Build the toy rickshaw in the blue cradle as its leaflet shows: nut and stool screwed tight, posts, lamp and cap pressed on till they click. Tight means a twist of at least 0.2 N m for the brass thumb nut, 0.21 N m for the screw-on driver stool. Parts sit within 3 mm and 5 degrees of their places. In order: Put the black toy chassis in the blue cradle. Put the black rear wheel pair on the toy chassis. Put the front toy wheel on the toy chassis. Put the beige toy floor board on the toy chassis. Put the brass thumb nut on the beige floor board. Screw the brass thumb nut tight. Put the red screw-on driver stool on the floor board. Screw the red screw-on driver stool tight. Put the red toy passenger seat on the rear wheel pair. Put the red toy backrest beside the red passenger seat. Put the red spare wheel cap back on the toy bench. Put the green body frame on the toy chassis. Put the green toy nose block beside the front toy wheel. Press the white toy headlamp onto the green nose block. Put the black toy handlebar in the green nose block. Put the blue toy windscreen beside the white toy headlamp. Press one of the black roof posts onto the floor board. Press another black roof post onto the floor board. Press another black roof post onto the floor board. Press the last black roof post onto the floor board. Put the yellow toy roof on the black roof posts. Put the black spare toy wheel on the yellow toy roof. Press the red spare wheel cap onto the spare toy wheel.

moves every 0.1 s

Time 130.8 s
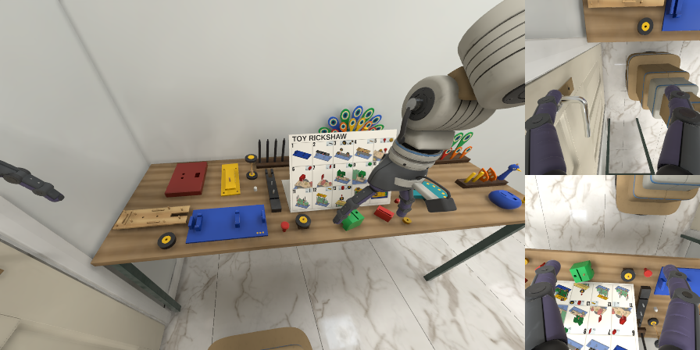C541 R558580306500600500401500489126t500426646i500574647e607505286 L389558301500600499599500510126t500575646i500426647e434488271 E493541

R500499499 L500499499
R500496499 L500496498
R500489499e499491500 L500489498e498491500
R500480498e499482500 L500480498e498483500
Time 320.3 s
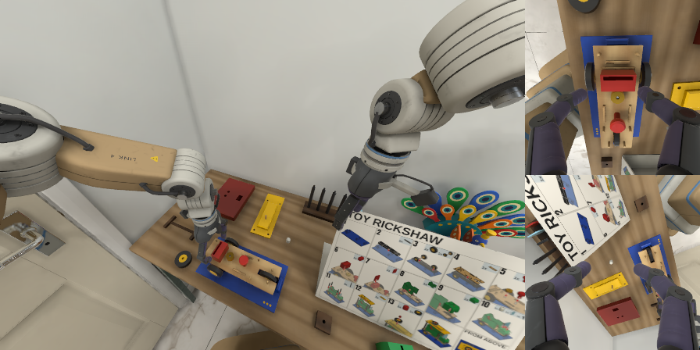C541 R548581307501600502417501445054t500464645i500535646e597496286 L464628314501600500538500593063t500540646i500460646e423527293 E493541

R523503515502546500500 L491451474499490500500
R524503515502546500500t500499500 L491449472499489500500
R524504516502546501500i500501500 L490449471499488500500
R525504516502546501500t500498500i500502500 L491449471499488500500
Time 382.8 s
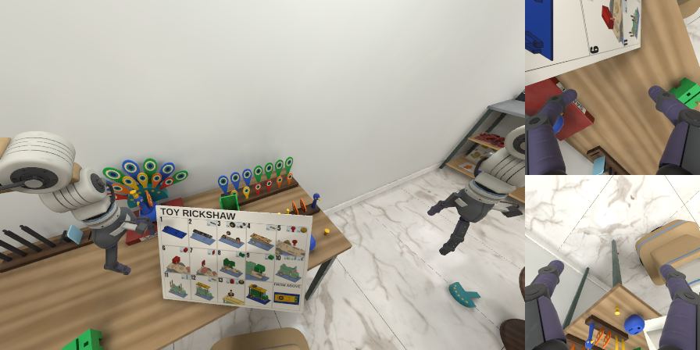C542 R631617319498600499455498411126t500429646i500571647e633530268 L415618308503600501485501401090t500554646i500447646e378527273 E493541

R540512510501508498500t500495500i500505500e495510513
R526507507501505498500e496508510
R512502504
R503499502501501499500
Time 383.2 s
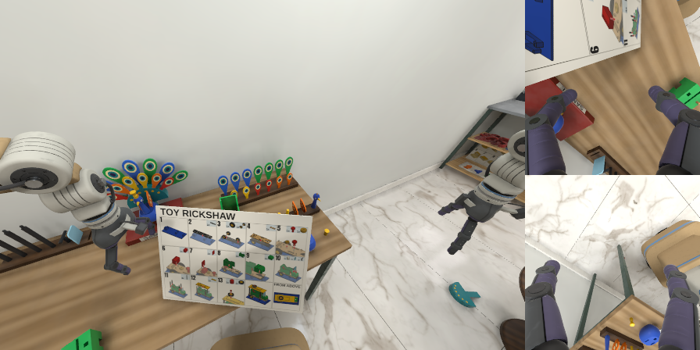C542 R641621321499600499449499414126t500425646i500575647e631534271 L415618308502600501485501401090t500554646i500447646e377527273 E493541

hold
hold
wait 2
R498498499
hold
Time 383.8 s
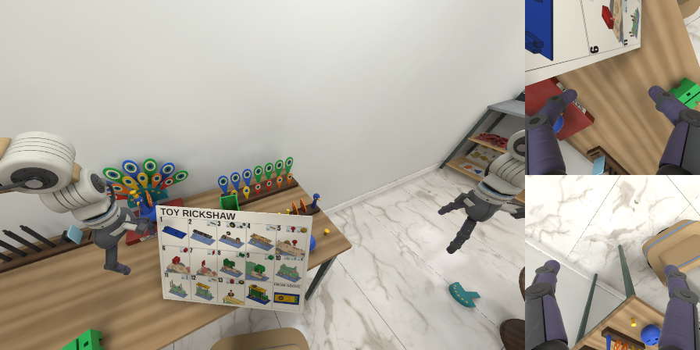C542 R641620321500600500449500414126t500425646i500574647e631534271 L415618308502600501485501401090t500554646i500447646e377527273 E493541

hold
R498498498
hold
hold
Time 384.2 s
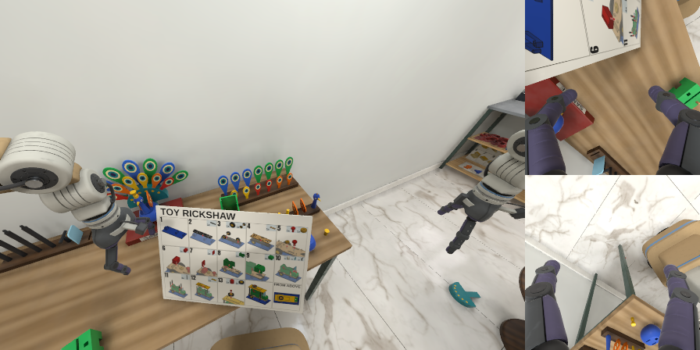C542 R640620321500600500449500414126t500425646i500574647e631534271 L415618308502600501485501401090t500554646i500447646e378527273 E493541

R491494497500498500500t500503501i500495501 L495499499
R481490495500497500500t500510503i500484504 L490499499t500499500i500501500
R466484491500494500500t500505500i500496500 L482498500
R455479487500492500500t500505499i500499498 L477495500i500502500
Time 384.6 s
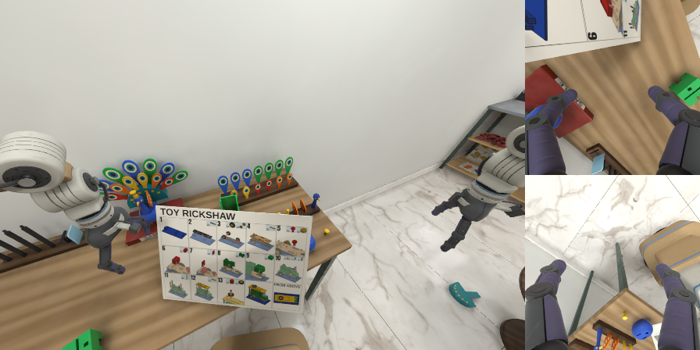C542 R631616319500600500454500411117t500432648i500565649e632533268 L410618308503600501485501401089t500553646i500447646e376527271 E493541

R447475485500490500500t500500498i500503497e501490495 L476485501t500493501i500511501
R443474484500489500500t500507499i500494498e496481501 L478474501t500496500i500506500
R442474484499489501500t500505501i500491502e492477507 L482462501t500497500i500504500e499474488
R443475484499490501500t500517502i500474503e489477511 L485455500t500499500i500504500e503467488
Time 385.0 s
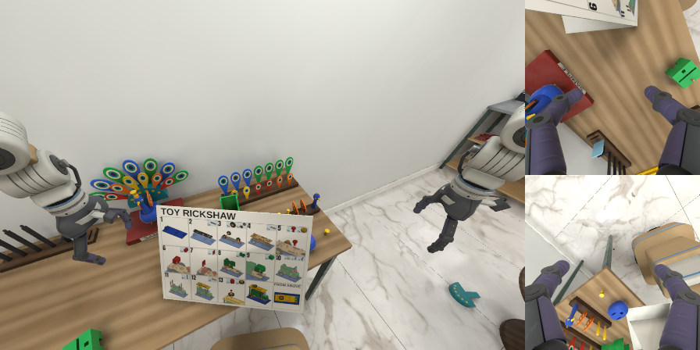C542 R609606314501600501468501405106t500438647i500560648e633528267 L403606309503600501485501401078t500549646i500454646e373522266 E493541

R442474483499489501500t500507500i500496500 L488451500e507464488
R441473483499489501500t500506499i500496498 L489454499t500497500i500505500e508468489
R442474484499489502500t500502498i500504497e476467518 L491465499t500496500i500503500e508477493
R441474484499489502500t500505499i500495499e471464519 L495475500500501500500t500496500e508484496
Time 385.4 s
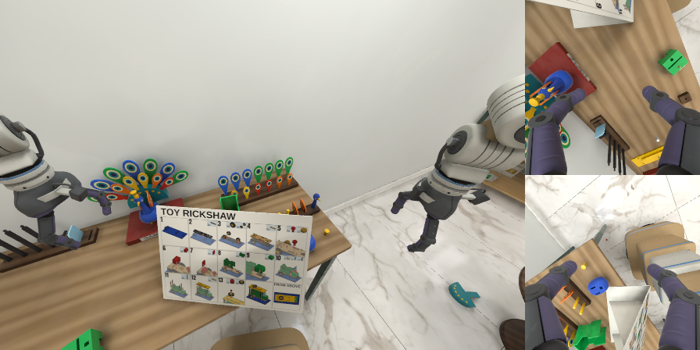C542 R585596309501600502483502402089t500447646i500552647e626517273 L398590309503600501485502401070t500545646i500458647e375510260 E493541

R441474483498489501500t500507500i500496500e467466519 L501487498500506500500t500497500e507490500
R442474483498489501500t500507500i500490500e464469518 L507493495500513501500t500499500i500503500
R442474484499489501500t500503500e461470516 L516495493500524501500t500493500i500512499
R441473484499489501500t500512499i500478498e458471515 L524495490501534501500t500499500i500501500
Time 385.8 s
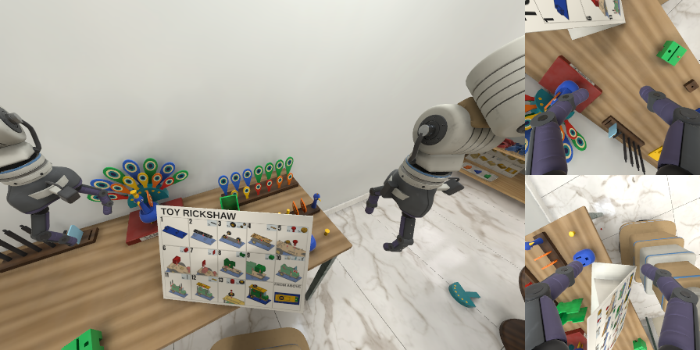C542 R562586303501600501498501400072t500454646i500543647e611503280 L403587308502600501461501408060t500541646i500465646e377506259 E493541

R442474484499489501500t500504500i500495500e457474512 L528494489501541500500t500499500i500497500
R442474484499489502500t500506500i500495500e456476509 L529493488501543500500
R444475484499489502500t500504500i500498500e456479505 L530493488500543501500
R448477485499490501500i500495500e457482503 L531493488500544501500
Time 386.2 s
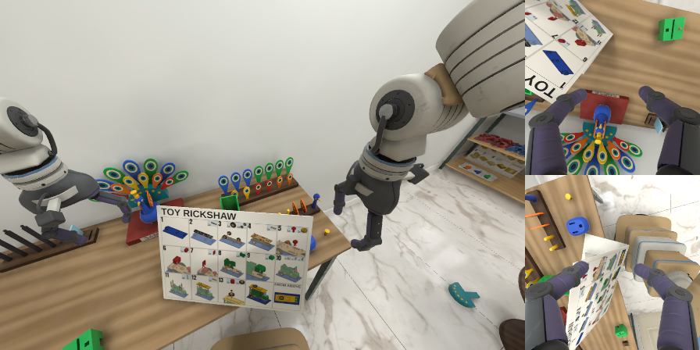C542 R539576298501600501513501401055t500463646i500534646e593492284 L415585303501600501415501447065t500541646i500460646e381502260 E493541

R461483488499493501500t500505500e467488501 L530494488500543500500
R473488492499495501500t500505500 L530493488500543500500
R486493495t500503500i500495500 L531493488500544500500
Rt500511498i500483496 L531493488500544500500
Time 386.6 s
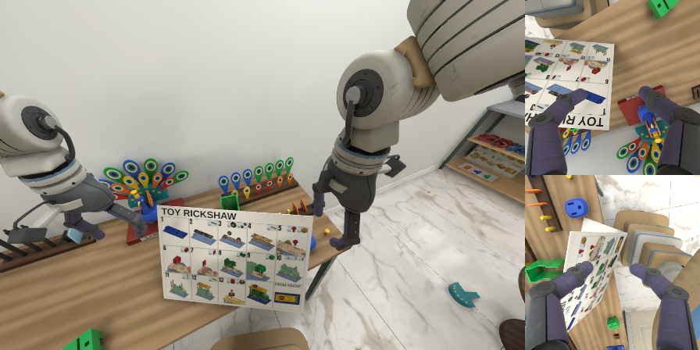C541 R529572295501600501519501402045t500468646i500529646e583488284 L427583299501600500400501507065t500541646i500459646e386498262 E493541

Rt500501500i500499500 L531493488501544500500
Ri500504501 L531493488500544500500e518489504
Rt500496501i500509502 L530493488500543500500e520488504
L530493488500544500500
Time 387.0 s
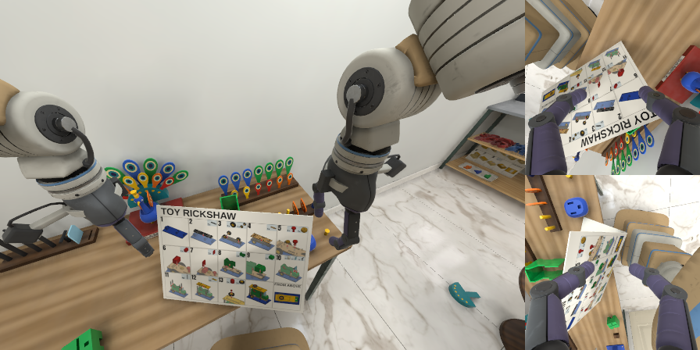C542 R529572295500600500519500402044t500469646i500529647e583488284 L438580294501600500423500563065t500541646i500459646e393493264 E493541

L530493487500544500500
L530493488500544500500
L528494489500541500500
L526494489500538500500e520492502
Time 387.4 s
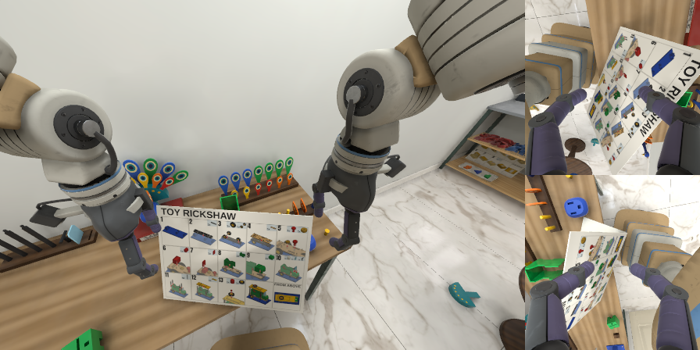C542 R529572295500600500519500402045t500469646i500530647e583488284 L450578289500600500473500596065t500541646i500459646e401490266 E493541

L520495491500530500500e516493501
L514496494500520500500e511496501
L507498497500510500500e505499502
L502499498e501500501
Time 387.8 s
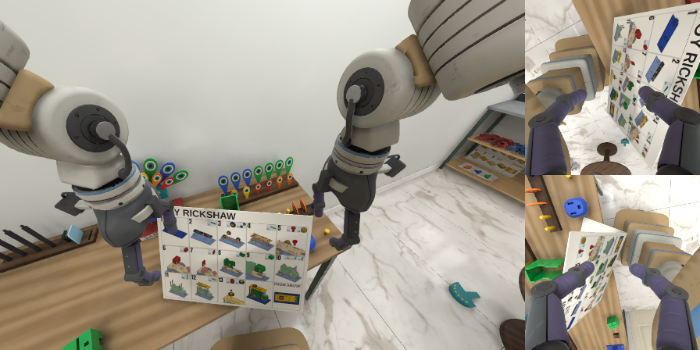C541 R529572295500600500519500402045t500469646i500530647e583488284 L455577287499600500498500600065t500541646i500459646e406487266 E493541

hold
hold
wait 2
R501499499
L499499499
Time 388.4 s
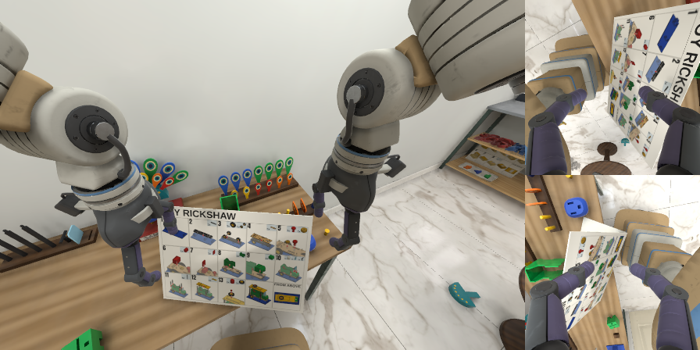C541 R529572295500600500519500402045t500469646i500530647e583488284 L455577287500600500498500600065t500541646i500459646e406487266 E493541

R501499498
hold
hold
hold
R500497499e500502504 L500497499e498502504
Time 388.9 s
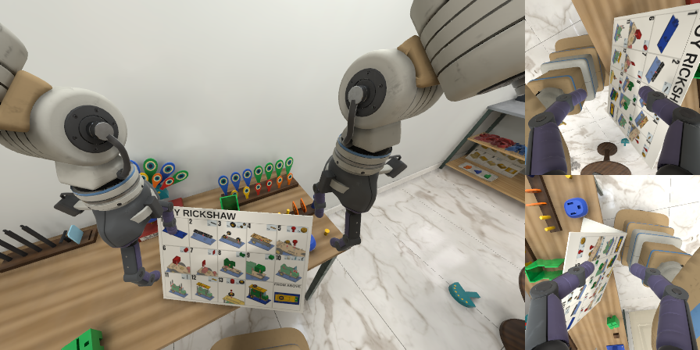C541 R529572295500600500519500402045t500469646i500530647e583488284 L455578287500600500498500600065t500541646i500459646e406487266 E493541

R500491499e501502511 L500491499e495503510
R500484499e501499515 L500483499e493500515
R500476499e500494515 L500476499e494496515
R500471499e499491512 L500472498500500500500e496493512
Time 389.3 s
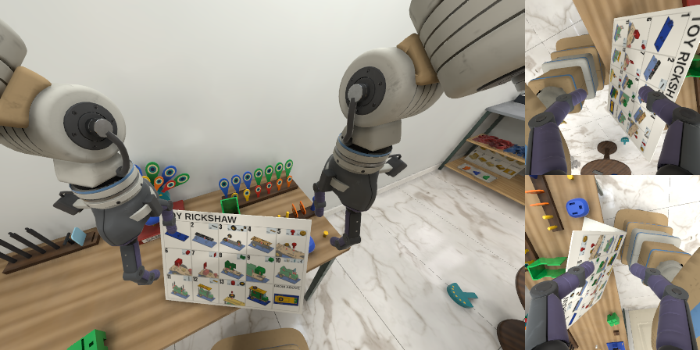C542 R529572295500600500519500402045t500469646i500530647e584493289 L455577288500600500498500600065t500541646i500459646e404492270 E493541

R500473498e498489510 L501473498e497491510
R500476498e498488509 L500476498e499489509
R500478498e497487508 L500478499e500489509
R500479499e497488508 L500479499e500490509
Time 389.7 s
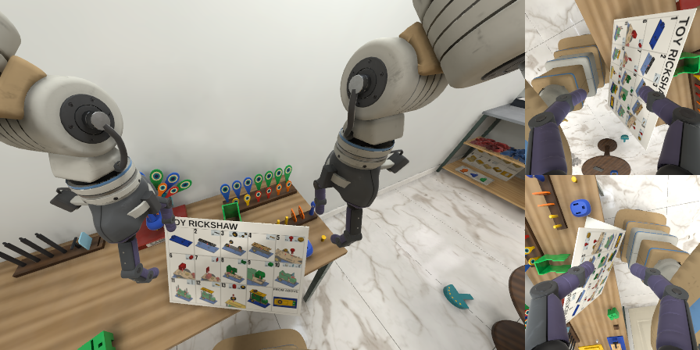C541 R529570296500600500519500402045t500469646i500530647e583496292 L455576288500600500498500600065t500541646i500459646e403497274 E493541

R500478499e498486506 L501478499e500490510
R500479499e498484504 L501479499e501492511
R500484498e499484504 L500485498e501494511
Re499491503 L500492498e500497508
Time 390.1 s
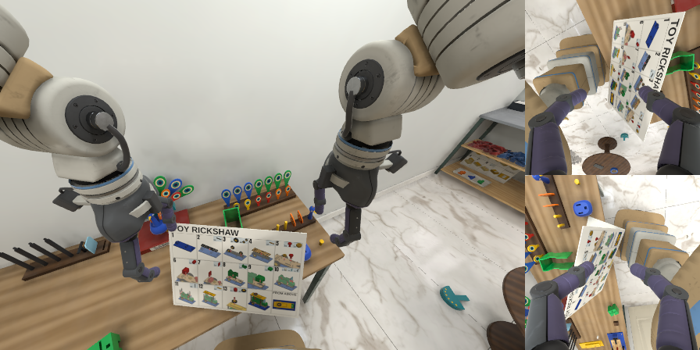C542 R529571296500600500519500402045t500469646i500530647e583499294 L455577288500600500498500600065t500541646i500459646e403502278 E493541

hold
hold
hold
hold
B500500501
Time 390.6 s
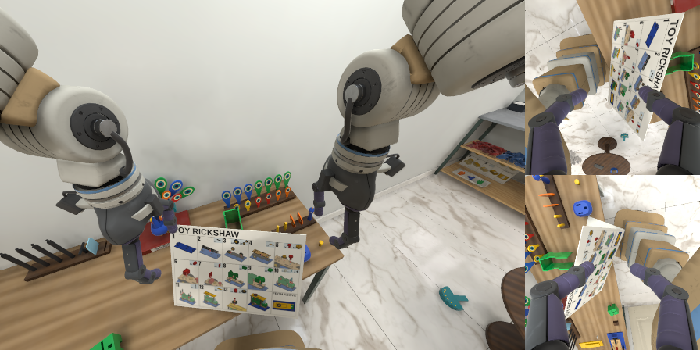C542 R529572296500600500519500402045t500469646i500530647e583499295 L455578288500600500498500600065t500541646i500459646e403503279 E493541

B499502507
B497506518
B495510531
B493513544
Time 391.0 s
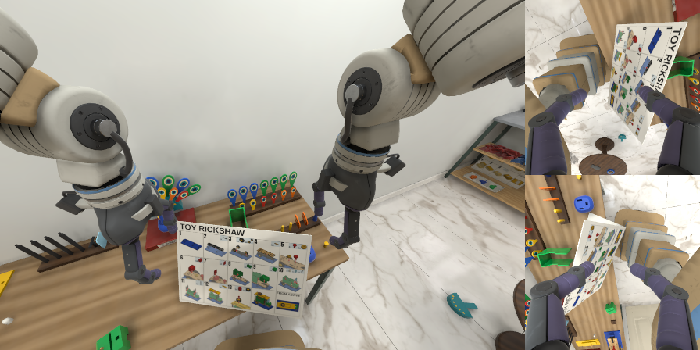C542 R529572296500600500519500402045t500469646i500530647e582499294 L454577288500600500498500600065t500541646i500459646e402503278 E493541

B492516555
B490519565
R500499499 B488521574
B488522577
